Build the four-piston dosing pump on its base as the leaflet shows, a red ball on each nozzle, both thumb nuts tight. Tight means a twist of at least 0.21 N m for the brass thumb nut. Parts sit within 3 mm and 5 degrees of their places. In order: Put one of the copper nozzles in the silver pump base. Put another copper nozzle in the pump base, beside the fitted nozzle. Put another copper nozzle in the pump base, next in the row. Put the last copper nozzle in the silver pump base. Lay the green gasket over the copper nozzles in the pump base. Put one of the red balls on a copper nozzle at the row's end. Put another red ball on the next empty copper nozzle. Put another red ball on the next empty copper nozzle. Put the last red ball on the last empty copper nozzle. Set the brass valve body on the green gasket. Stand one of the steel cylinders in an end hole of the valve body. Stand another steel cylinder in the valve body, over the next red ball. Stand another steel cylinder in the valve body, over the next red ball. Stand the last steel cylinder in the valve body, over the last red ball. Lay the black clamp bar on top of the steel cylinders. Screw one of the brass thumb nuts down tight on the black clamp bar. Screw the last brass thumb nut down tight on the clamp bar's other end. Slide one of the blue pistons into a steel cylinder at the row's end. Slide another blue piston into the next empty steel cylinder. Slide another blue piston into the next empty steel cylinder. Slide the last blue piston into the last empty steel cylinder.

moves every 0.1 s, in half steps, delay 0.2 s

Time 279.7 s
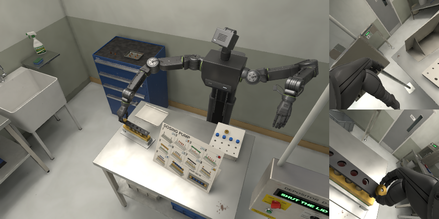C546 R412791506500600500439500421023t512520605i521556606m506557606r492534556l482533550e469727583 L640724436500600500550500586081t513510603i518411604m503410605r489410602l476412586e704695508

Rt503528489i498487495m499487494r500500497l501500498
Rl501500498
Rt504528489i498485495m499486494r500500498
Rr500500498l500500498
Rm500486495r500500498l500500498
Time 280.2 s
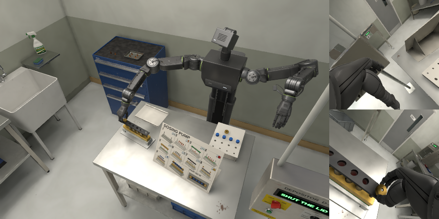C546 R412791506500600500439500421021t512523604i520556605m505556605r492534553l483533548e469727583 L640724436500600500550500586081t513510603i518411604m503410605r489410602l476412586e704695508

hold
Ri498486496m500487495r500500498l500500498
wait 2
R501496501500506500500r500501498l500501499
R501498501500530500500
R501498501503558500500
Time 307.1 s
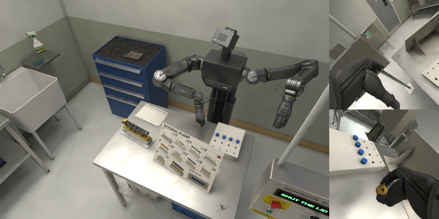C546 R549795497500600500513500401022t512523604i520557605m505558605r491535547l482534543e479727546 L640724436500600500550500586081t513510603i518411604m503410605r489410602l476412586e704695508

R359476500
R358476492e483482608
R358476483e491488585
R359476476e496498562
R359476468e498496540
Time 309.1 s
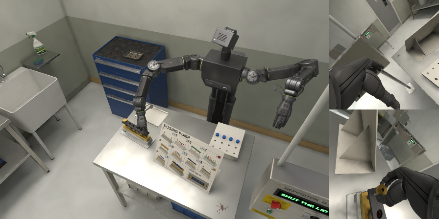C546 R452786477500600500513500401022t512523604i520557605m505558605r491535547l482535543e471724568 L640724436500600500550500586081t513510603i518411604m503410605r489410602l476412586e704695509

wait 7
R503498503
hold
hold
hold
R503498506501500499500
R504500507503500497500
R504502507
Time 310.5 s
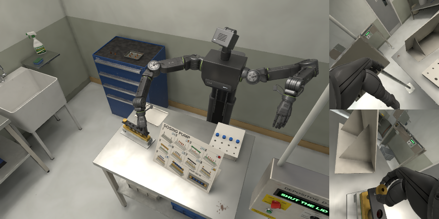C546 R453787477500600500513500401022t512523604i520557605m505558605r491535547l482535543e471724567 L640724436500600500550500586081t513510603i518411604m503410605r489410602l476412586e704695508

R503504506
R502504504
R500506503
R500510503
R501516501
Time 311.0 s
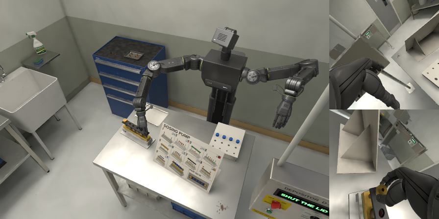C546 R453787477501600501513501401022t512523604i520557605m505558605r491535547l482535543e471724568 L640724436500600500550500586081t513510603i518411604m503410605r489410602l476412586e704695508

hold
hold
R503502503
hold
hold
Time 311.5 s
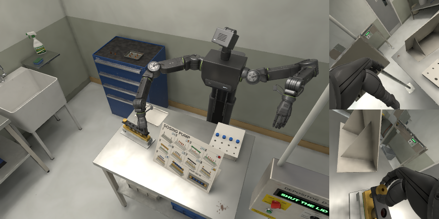C546 R453790477501600501513501401022t512523604i520557605m505558605r491535547l482535543e471725567 L640724436500600500550500586081t513510603i518411604m503410605r489410602l476412586e704695508

R502498504501528501500
R500498503501556501500
R502498504503582503500
R502500504501594501500e506452494
R502500504501606501500e504484484
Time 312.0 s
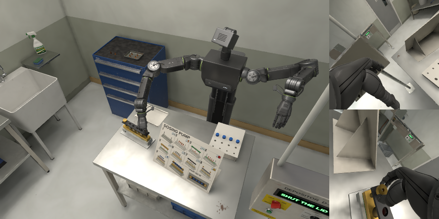C546 R453790477501600502505502400022t511523604i520557605m505558605r491535547l482535543e470723568 L640724436500600500550500586081t513510603i518411604m503410605r489410602l476412586e704695509

R500500503500620503500
R499498504499618504500t502508498i500495499m499494499
R499498504497594506500t501500500i500499500m500499500
R499498504499562504500t500499500i500501500m500501500
Rt499498500i499501500m500501500
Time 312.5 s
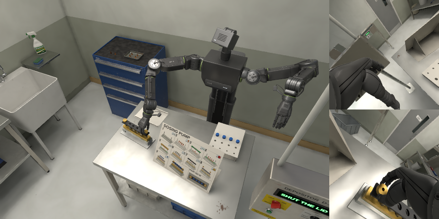C546 R453790477503600502432504427022t512524604i520558605m505559605r491535547l482535543e472718565 L640724436500600500550500586081t513510603i518411604m503410605r489410602l476412586e704695508

R499498504501514501500t499498500i499502500m500502500
Rt499497500i499502500m500502500
R497498500t500493500i500505500m500505500r500499502l500499502
R493500496499500501500t501494500i500505500m500503500r500499505l500499504
R490500488499498501500i500503500r500499504l500499504
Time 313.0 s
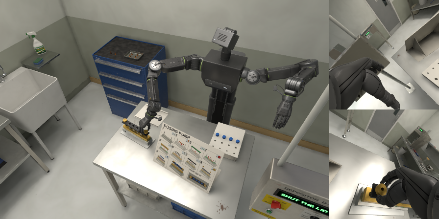C546 R453790477501600501415502448028t511521604i520561605m505562605r491535547l482535543e473718561 L640724436500600500550500586081t513510603i518411604m503410605r489410602l476412586e704695508

R491500478499494501500t501498500
R491498472499490501500i500499500r500500502
R489498471499488501500t501500500l500500501
R484498473499488501500l500500501
R475500479499486501500t502506500r500500502l500500501
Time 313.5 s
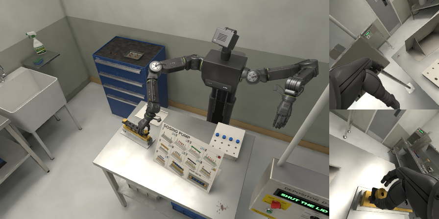C546 R452790474501600501416501446041t511511604i520565605m505565605r492534551l482533547e474719558 L640724436500600500550500586081t513510603i518411604m503410605r489410602l476412586e704695508

R471500487499486501500t501509500l501500501
R469500498499486501500t499512500r500500502l501500501
R471500511499486499500t496513500
R475500523499486499500t493511499r500500501l500500501
R487502531500486500500t490507499
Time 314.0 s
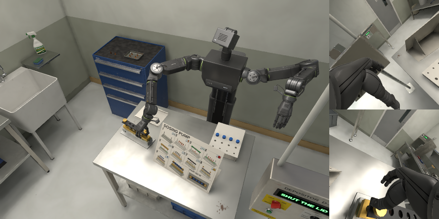C546 R448790469500600501421500438042t518510605i520565605m505565605r492534554l482533549e474721555 L640724436500600500550500586081t513510603i518411604m503410605r489410602l476412586e704695508

R499502535500486500500t489501500
R513502532500486500500t491495501
R523502528500486500500t493490501
R530502518500486500500t497487501
R534500508500486500500t501485502
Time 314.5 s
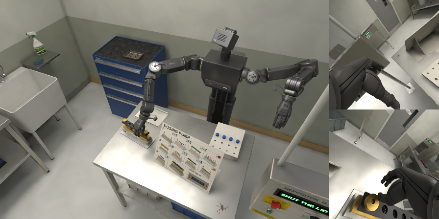C546 R445790474500600500428500431025t511527603i520565605m505565605r492534555l482533550e472721561 L640724436500600500550500586081t513510603i518411604m503410605r489410602l476412586e704695508

R532500495500486500500t504486502e501494499
R528498485500486500500t507489501e504496484
R519498477500486500500t509494501e507496479
R508498472499488499500t507498500
R497498472499488499500t505502500
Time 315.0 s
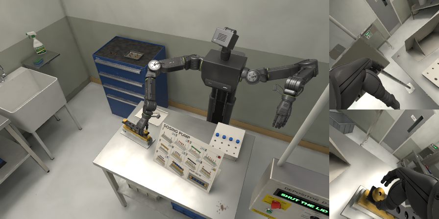C546 R450790475500600500434500425041t506511604i520565605m505565605r492534555l482533550e472720563 L640724436500600500550500586081t513510603i518411604m503410605r489410602l476412586e704695508

R487500476500488500500t503504500
R481500482500486500500t501507500
R474500489500486500500t499510500
R473500502499486501500t496512500
R473500513499486501500t494512499
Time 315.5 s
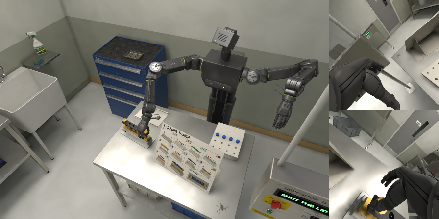C546 R451790469500600501441501419048t517504605i520565605m505565605r492534555l482533550e473721559 L640724436500600500550500586081t513510603i518411604m503410605r489410602l476412586e704695508

R478500526500486500500t492510499
R487502534500486500500t488505499
R499502538499486499500t488499500
R512502537500486500500t486492501
R523502531500486500500t489486502
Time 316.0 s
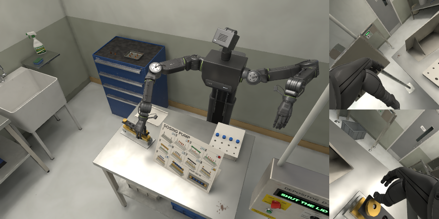C546 R448790469500600501449501414029t521523603i520565605m505565605r492534555l482533550e473722560 L640724435500600500550500586081t513510603i518411604m503410605r489410602l476412586e704695508

R530504521500486500500t494482503
R534502508500486500500t500481503
R532502495500486500500t504485502
R526500484500486500500t508491502e505494483
R518500476501486499500t507496501e508496472
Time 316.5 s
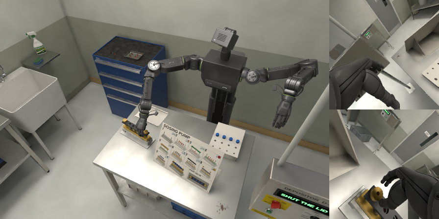C546 R450790475500600500459500409037t502515603i520565605m505565605r492534555l482533550e471722566 L639724436500600500550500586081t513510603i518411604m503410605r489410602l476412586e704695508

R506500470500486500500t507501501e509502467
R497498472499488499500t505504500
R488498478499488499500t503508500
R480498483499488499500t501512500
R474500492500486500500t498514500
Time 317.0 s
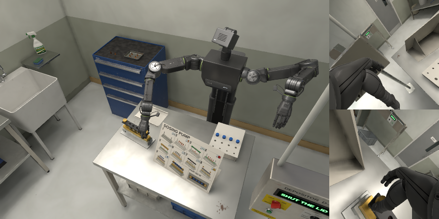C546 R454791470500600501467501406050t512502605i520565605m505565605r492534555l482533550e472722562 L640724436500600500550500586081t513510603i518411604m503410605r489410602l476412586e704695508

R472500503499486501500t494515499
R473500516499486501500t490513499
R479502530500486500500t488507499
R489502537500486500500t489501500
R502502541500486500500t490494500
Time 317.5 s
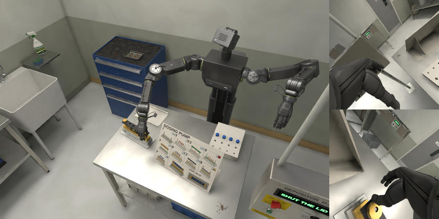C546 R451790467500600501476501403036t522516604i520565605m505565605r492534555l482533550e473725559 L641724436500600500550500586081t513510603i518411604m503410605r489410602l476412586e704695508

R514502538500486500500t492488501
R525502529500486500500t496483502
R532502519500486500500t501480503
R533502506501486499500t505481503
R532500492500486500500t509487502
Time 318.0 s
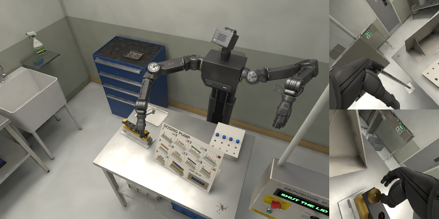C546 R450790473500600500485500401024t505528601i520565605m505565605r492534555l482533550e471726566 L639724436500600500550500586081t513510603i518411604m503410605r489410602l476412586e704695509

R526500481500486500500t510494502
R516500474500486500500t508499501
R505500472500488500500t506503501
R495500473500488500500t503506500
R487498479499488499500t500509500
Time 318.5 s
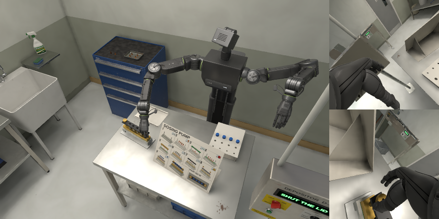C546 R456791472500600501496501400048t513504605i520565605m505565605r492534555l482533550e471727564 L640724436500600500550500586081t513510603i518411604m503410605r489410602l476412586e704695508

R480498486499486499500t497512500
R476500496499486499500t495513500
R473500508499486501500t490512500
R474502522499486501500t487507500
R480502533499488501500t486502500
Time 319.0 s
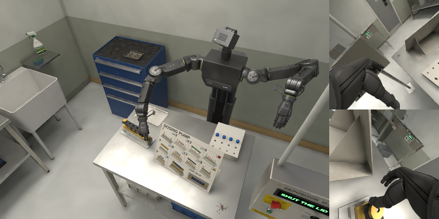C546 R455791467501600501504501400043t524509605i520565605m505565605r492534555l482533550e473730558 L640724436500600500550500586081t513510603i518411604m503410605r489410602l476412586e704695508

R490502540500492500500t487495500
R499502541t490489501e489490529
R512502537t494483502e491486530
R518502531t500479502e492492526
Rt504479502
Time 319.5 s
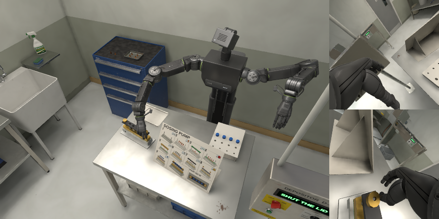C546 R451790471500600500512500401022t507530601i520565605m505565605r492534555l482533550e472731562 L640724436500600500550500586081t513510603i518411604m503410605r489410602l476412586e704695509

Rt509485501
Rt509493501
R501500501t506503501
Rt504507501
Rt502508500
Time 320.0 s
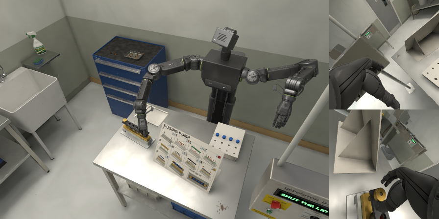C546 R453791475500600500512500401045t508507604i520565605m505565605r492534555l482533550e471730566 L640724436500600500550500586081t513510603i518411604m503410605r489410602l476412586e704695508

hold
Rt500506500
Rt500506500
Rt500506500
Rt500507500
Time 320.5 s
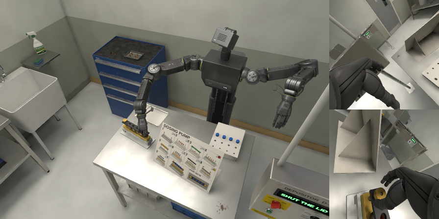C546 R453791475500600500512500401041t513511604i520565605m505565605r492534555l482533550e471730566 L640724436500600500550500586081t513510603i518411604m503410605r489410602l476412586e704695508

hold
Rt501508499
Rt501508499
Rt501509499
hold
R510498496t500509499
R518498493
R522498485t500510499
R522498477t501511499
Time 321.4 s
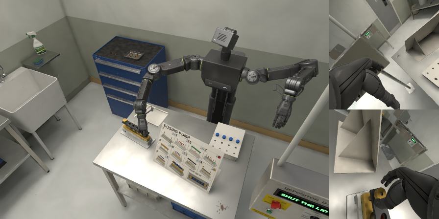C546 R454791475500600501512501401041t512511605i520565605m505565605r492534555l482533550e471730565 L640724436500600500550500586081t513510603i518411604m503410605r489410602l476412586e704695508

R513498469
R505498463t500514498
R491498466
R482500475t494512498
R473502491t493505499
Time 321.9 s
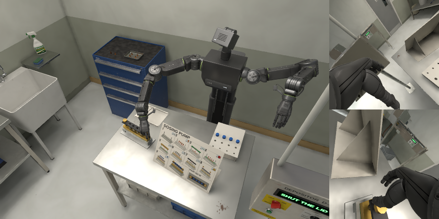C546 R457791470501600501512501401036t518516604i520565605m505565605r492534555l482533550e472730562 L640724436500600500550500586081t513510603i518411604m503410605r489410602l476412586e704695508

R473500505t497496501
R476496516t500491501
R484498526t500489502
R489500531t501487502
R497502538t501484502
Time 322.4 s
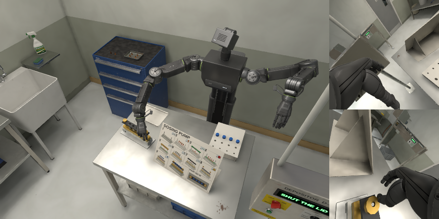C546 R452791468501600500512500401028t512524603i520565605m505565605r492534555l482533550e474731558 L640724436500600500550500586081t513510603i518411604m503410605r489410602l476412586e704695508

R507502539t502480502
R518502536t505477502e491486530
R530502523t509477502e495488520
R533498506t511488500
R529498489t502503500
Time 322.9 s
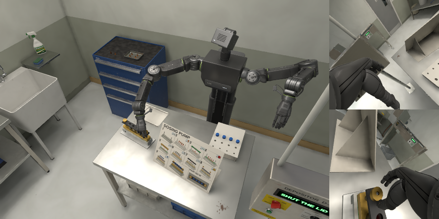C546 R452791474500600500512500401043t509509604i520565605m505565605r492534555l482533550e471731564 L639724436500600500550500586081t513510603i518411604m503410605r489410602l476412586e704695509

R521500475t498510500
R512500470t497511500
R502500472
R491498475t497510500
R482498475t494512500
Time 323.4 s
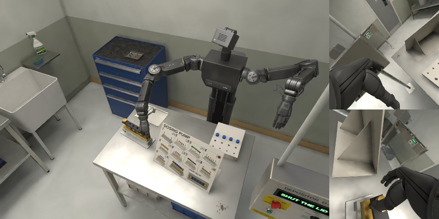C546 R457791471500600501512501401047t516505605i520565605m505565605r492534555l482533550e472729563 L640724436500600500550500586081t513510603i518411604m503410605r489410602l476412586e704695508

R482500472t492513499
R485500469t490511499
R471502486t489505499
R454498511t498498500
R454496545t501495500
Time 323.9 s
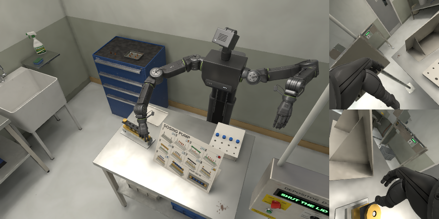C546 R454791465501600501512501401033t512519604i520565605m505565605r492534555l482533550e474731556 L640724435500600500550500586081t513510603i518411604m503410605r489410602l476412586e704695508

R472496567
R503498569e475484567
R531498557
R536500537
R527500521
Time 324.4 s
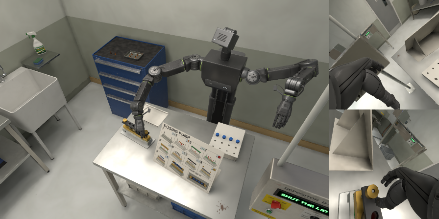C546 R449791474500600500512500401037t512515604i520565605m505565605r492534555l482533550e472732562 L640724436500600500550500586081t513510603i518411604m503410605r489410602l476412586e704695509

hold
Rt500502501i500498500m500498500
R500498503t500507501i500492500m500492500
Rt500512500i500488500m500488500
Rt500512500i500488500m500488500
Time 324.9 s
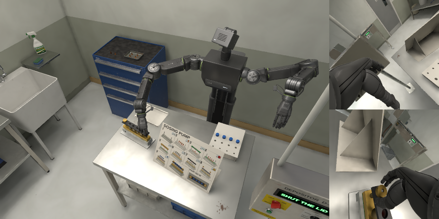C546 R453791477500600500512500401037t512515604i520564605m505564605r492534555l482533550e471729568 L640724436500600500550500586081t513510603i518411604m503410605r489410602l476412586e704695508

Rt501507498i499497499m500498499
Rt502517494i498493497m500494496r500500498l501500499
Rt503528489i498488495m499489494l501500498
Rt503529488i498487495m499487494r500500498
Ri498485495m499486495r500500498l500500498
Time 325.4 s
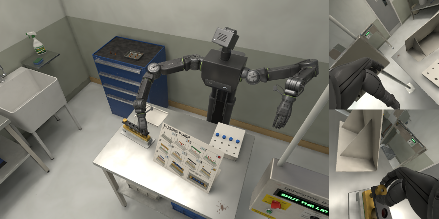C546 R453791477500600501512500401022t512522604i520557605m505557605r492534554l482533549e471729568 L640724436500600500550500586081t513510603i518411604m503410605r489410602l476412586e704695508

Rr500500498l500500498
Rr500500498
Rt504528489r500500498l500500498
hold
Rr500500498l500501498
hold
Rr500501498l500501498
R501498501500502500500
R501498501501526501500
R501498501501554501500
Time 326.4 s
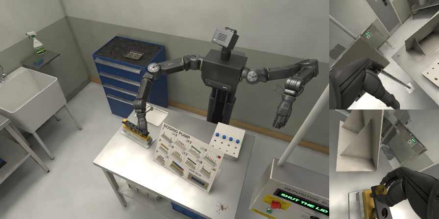C546 R453791477500600500512500401021t512523604i519557605m504556605r492534549l482534544e471729568 L640724436500600500550500586081t513510603i518411604m503410605r489410602l476412586e704695508

R501498501501576501500t503528489r500501499l500501500
R501498501499584501500
R501498501497564500500
R501498501497538500500
R499498501
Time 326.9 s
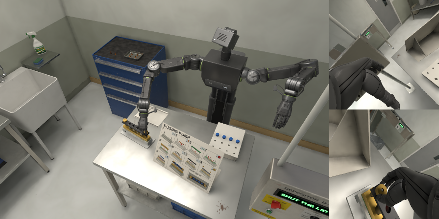C546 R453791477500600502483502402020t512523604i520557605m504556605r492535548l482535543e470724569 L640724436500600500550500586081t513510603i518411604m503410605r489410602l476412586e704695508

hold
hold
hold
R500498503500544500500e501504490
R500498503500582500500
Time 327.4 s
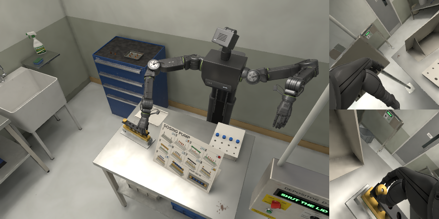C546 R453791477500600501461501408020t511523604i520556605m504556605r492536547l482535543e470723569 L640724436500600500550500586081t513510603i518411604m503410605r489410602l476412586e704695508

R499498501499578501500
hold
R499496501499520501500
hold
hold
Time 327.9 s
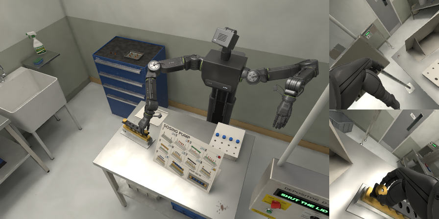C546 R453791477500600500431500428020t510523604i520556605m504556605r492536547l482535543e471723566 L640724436500600500550500586081t513510603i518411604m503410605r489410602l476412586e704695508

hold
R500498503500546500500t506528488
R500498503501582501500
R500498503501578501500
R500498503500548503500
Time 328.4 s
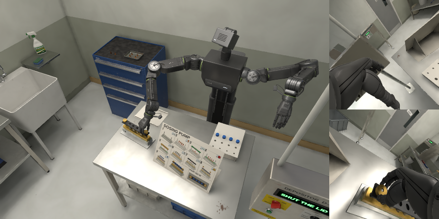C546 R453791477501600500425501434020t511523604i520556605m504556605r492536547l482535543e471723565 L640724436500600500550500586081t513510603i518411604m503410605r489410602l476412586e704695508

hold
hold
hold
hold
R500498503500544500500e516494460
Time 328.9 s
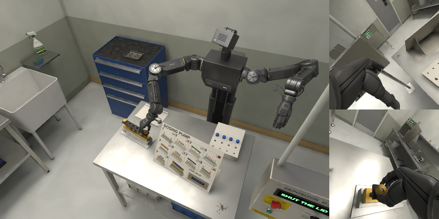C546 R453791477500600500407500464020t511523604i520556605m504556605r492536547l482535543e473724559 L640724436500600500550500586081t513510603i518411604m503410605r489410602l476412586e704695508

R500498503500582500500e534480421
R501496501500578500500
R501496501501548501500
R500496503
hold
